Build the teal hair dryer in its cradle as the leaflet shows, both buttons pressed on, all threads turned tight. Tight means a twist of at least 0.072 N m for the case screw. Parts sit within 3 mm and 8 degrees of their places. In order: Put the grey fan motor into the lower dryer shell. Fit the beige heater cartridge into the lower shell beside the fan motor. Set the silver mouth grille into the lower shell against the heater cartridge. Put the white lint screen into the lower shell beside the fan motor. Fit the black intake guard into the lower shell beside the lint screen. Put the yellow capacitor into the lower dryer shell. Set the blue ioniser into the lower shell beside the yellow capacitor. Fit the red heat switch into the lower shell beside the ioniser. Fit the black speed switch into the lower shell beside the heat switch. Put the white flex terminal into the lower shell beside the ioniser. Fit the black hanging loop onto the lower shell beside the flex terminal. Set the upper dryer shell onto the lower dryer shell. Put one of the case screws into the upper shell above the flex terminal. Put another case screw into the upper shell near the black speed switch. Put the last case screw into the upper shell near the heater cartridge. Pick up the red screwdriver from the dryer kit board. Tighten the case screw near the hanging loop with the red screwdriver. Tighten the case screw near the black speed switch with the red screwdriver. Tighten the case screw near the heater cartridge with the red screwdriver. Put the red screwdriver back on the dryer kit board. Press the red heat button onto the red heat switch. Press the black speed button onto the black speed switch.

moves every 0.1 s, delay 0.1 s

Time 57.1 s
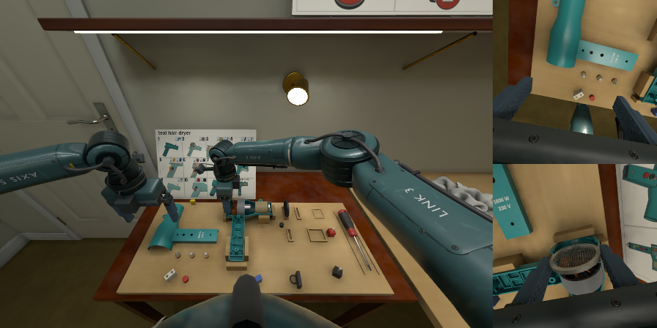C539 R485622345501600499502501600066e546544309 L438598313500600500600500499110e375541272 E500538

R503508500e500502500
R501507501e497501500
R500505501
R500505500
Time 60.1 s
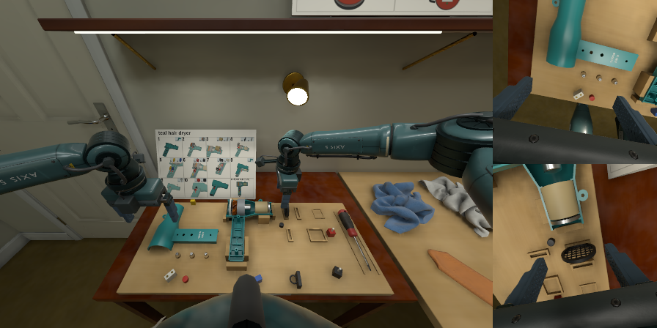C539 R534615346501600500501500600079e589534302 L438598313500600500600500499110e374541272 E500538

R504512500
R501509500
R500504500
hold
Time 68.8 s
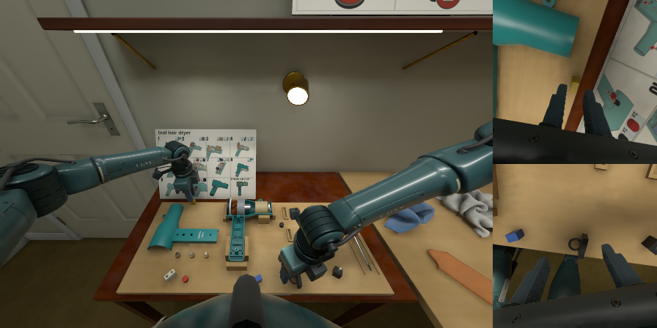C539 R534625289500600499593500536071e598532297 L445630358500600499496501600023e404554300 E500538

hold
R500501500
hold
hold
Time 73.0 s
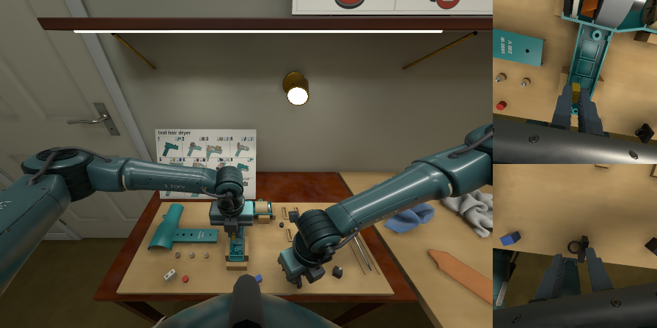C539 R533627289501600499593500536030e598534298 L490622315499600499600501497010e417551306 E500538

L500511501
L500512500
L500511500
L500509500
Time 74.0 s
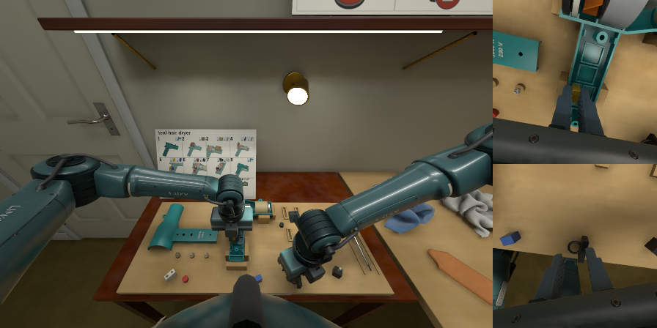C539 R533627289501600499593500536030e598534298 L490628315499600500600501498010e418554306 E500538

L500501500500500500505
hold
hold
hold
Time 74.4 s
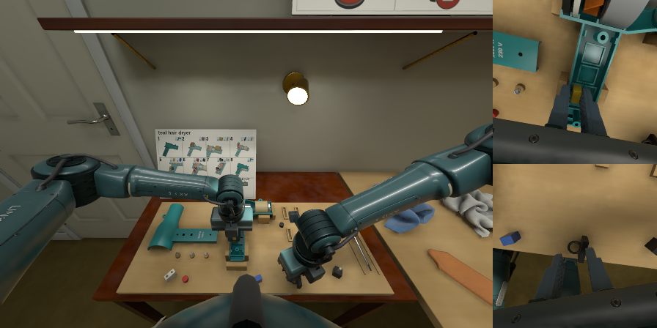C539 R533627289501600499593500536030e598534298 L490628315499600500600501498015e418554306 E500538

hold
L500497500
L500491500
R496498500 L497482499500498500500
R488495500 L492473496500493500500
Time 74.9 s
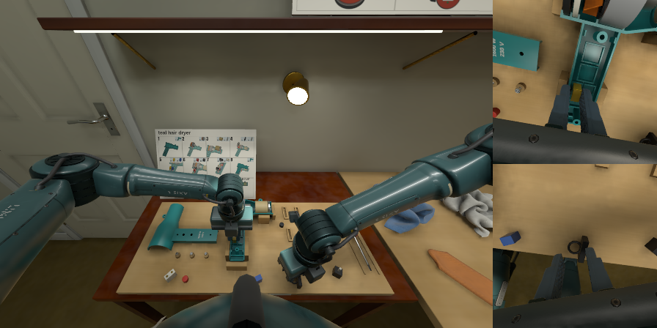C539 R533627289501600499593500536030e597534298 L490626315499600499600501498015e417552306 E500538

R477494500 L481475490500488500500
R464494500 L467488482500483500500
R457496500e458501519 L458498478500479500500
R457498500 L455502477500478500500
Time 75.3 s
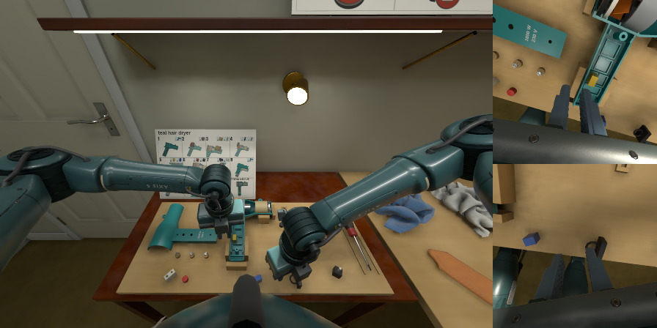C539 R524625290501600499593500536030e588534303 L482617311499600500599501515015e408549303 E500538

R466502500 L456504477499479500500
R480507500 L456505477499479500500
R491509501 L457505478500479501500
R498510500 L457507478500479501500
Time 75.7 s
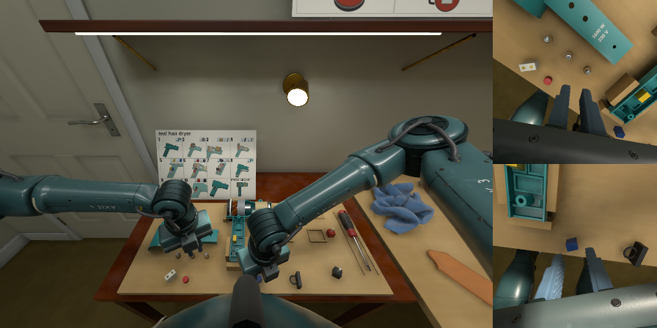C539 R509627290501600499593499536030e573539308 L460620300500600500587500550015e385550285 E500538

R500508500 L464513482499481500500
R500504500 L476521488499485500500
L488522494500491501500
L496517498
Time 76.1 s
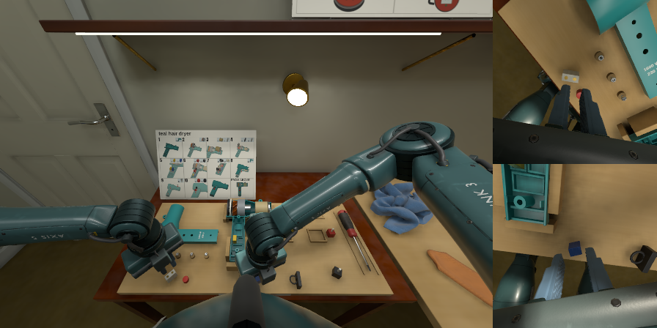C539 R509630290501600499593499536030e573540308 L447625293500600499572501569015e377551274 E500538

L500510500
L500504500500500500500
hold
hold
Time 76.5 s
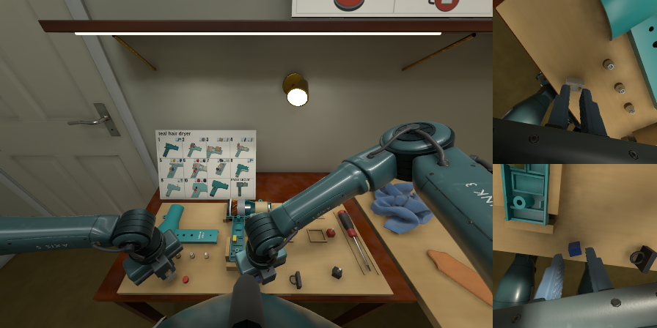C539 R509630290501600499593500536030e573540308 L446630293499600499570501572015e377553273 E500538

hold
R500507500 L500500500500500500525
R500514500500499500500
R501515499
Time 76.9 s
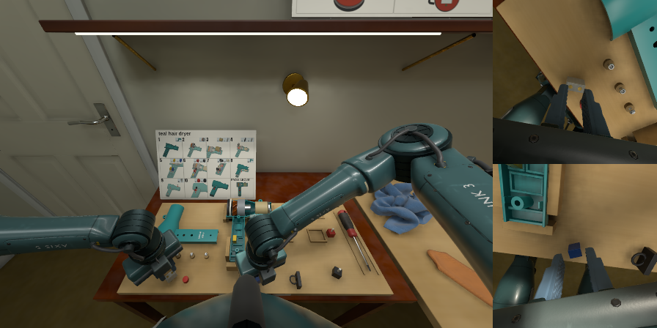C539 R509632290501600499593500536030e572541308 L446630293499600499570501572024e377553274 E500538

R501511499
R500506500
hold
hold
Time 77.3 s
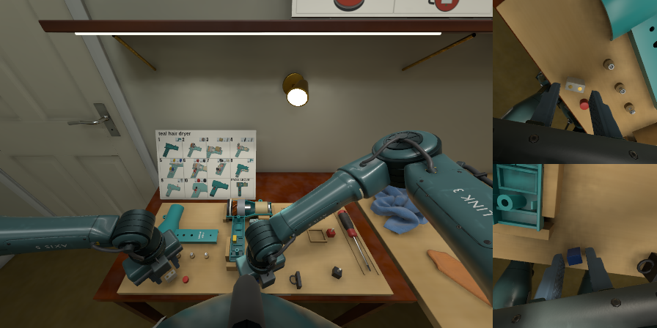C539 R509636290501600499593500537030e572544308 L446630293499600499570501572040e377553273 E500538

hold
R500500500500500500470
hold
hold
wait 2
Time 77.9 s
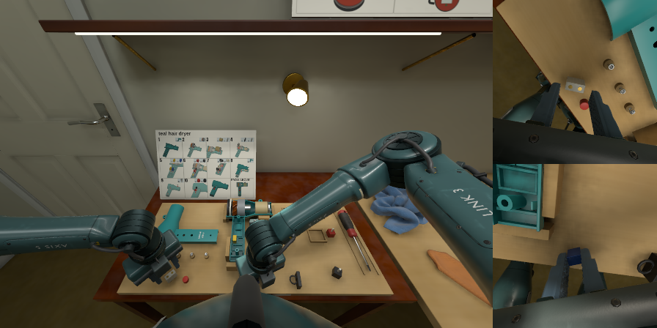C539 R509636290501600499593500537017e572544308 L446630293499600499570501572040e377553273 E500538

hold
R500496500
R500491500
R500481500e502484500 Le500500501
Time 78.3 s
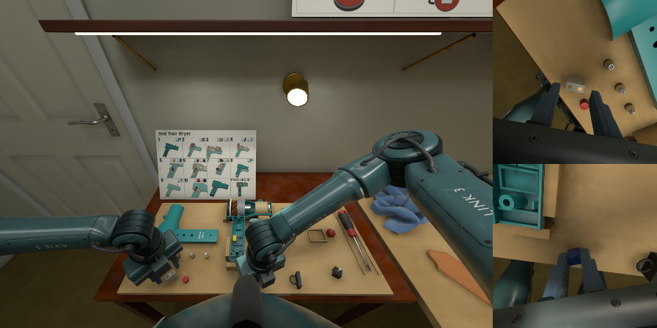C539 R509634290501600500593500537017e572543308 L446630293499600499570501572040e377553274 E500538

R500468500e503476498
R498463504500493500500e505473497
R494465510500479500500
R490475518500468500500
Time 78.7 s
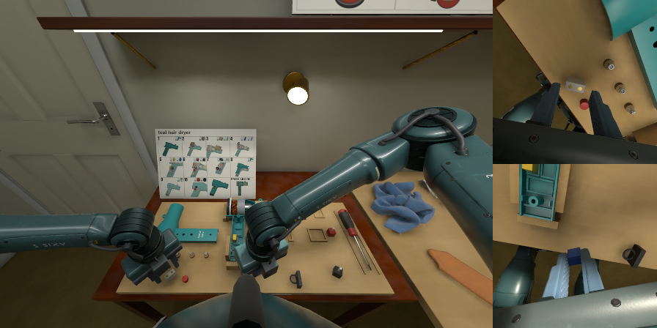C539 R508620291500600500589500545017e574534308 L446629293499600499570501572040e377552274 E500538

R486487526500463500500
R483495531500462500500
R482499532500461500500
R483501531500462500500
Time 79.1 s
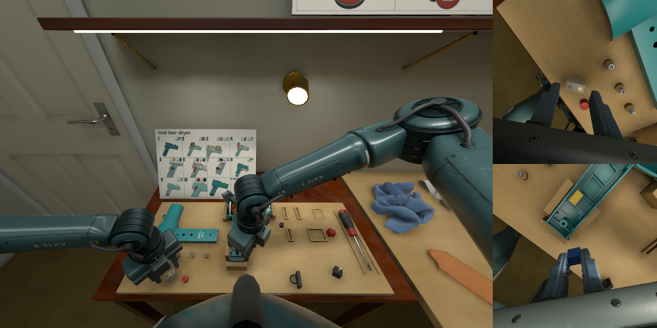C539 R501615304501600499546500589017e570531308 L446629293499600499570501572040e377552274 E500538

R484502529500463500500
R488505523501470500500
R493508513501482500500
R497511506500491501500
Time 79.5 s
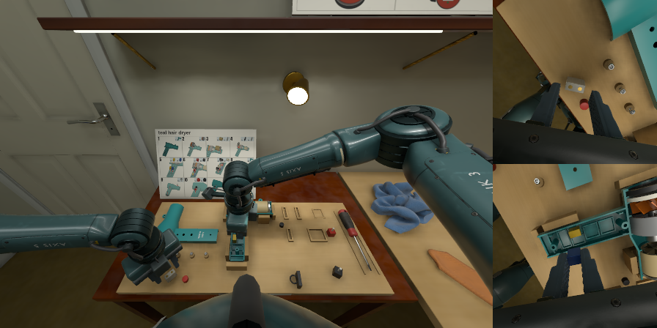C539 R496617314501600500505500600017e565534309 L446629293499600499570501572040e377552274 E500538

R499512502
R500509501
hold
hold
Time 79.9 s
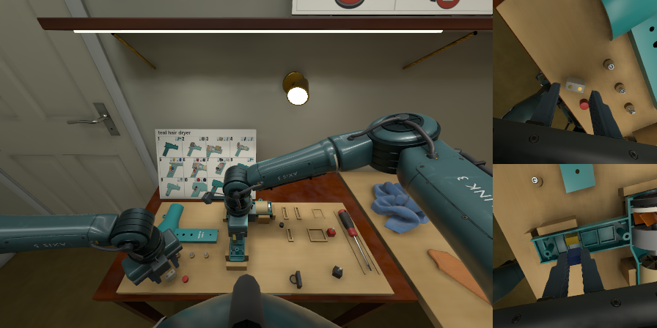C539 R495621315500600499502501600017e564537309 L446629293499600499570501572040e377552274 E500538

hold
R501504500500499500500
R502508500
R501510500
R501510500
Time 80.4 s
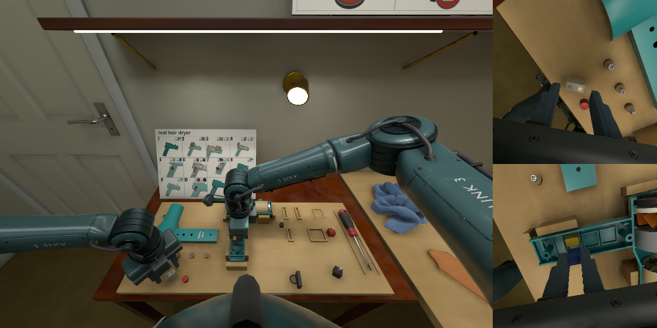C539 R496624315500600499501501600017e564538309 L446629293499600499570501572040e377552274 E500538

R500509500e497500500
R500507500e496500500 Le500497501
R500505500e499501500
R500504501501500500500e499503501
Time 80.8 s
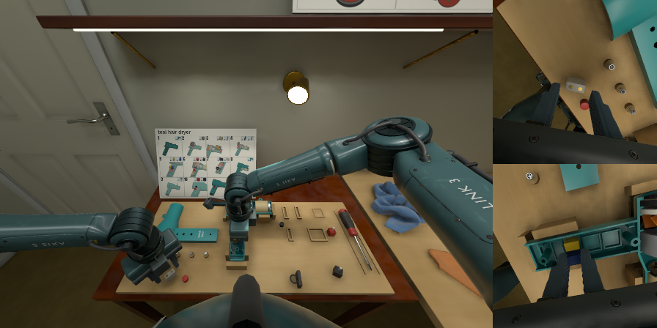C539 R496626315500600500501500600017e563538310 L446629293499600499570501572040e377551274 E500538

R500503500
hold
hold
hold
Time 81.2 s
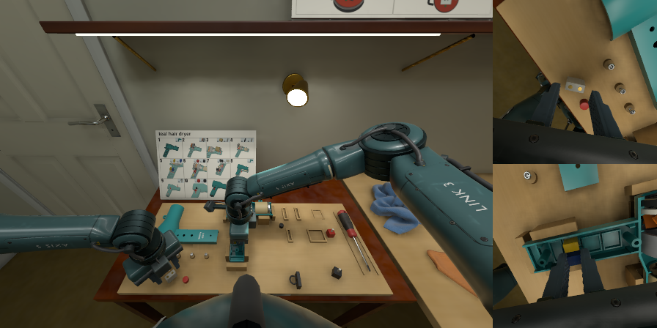C539 R496629315500600500501500600017e563541310 L446631293499600499570501572040e377552274 E500538

R500501500500500500515
hold
hold
hold
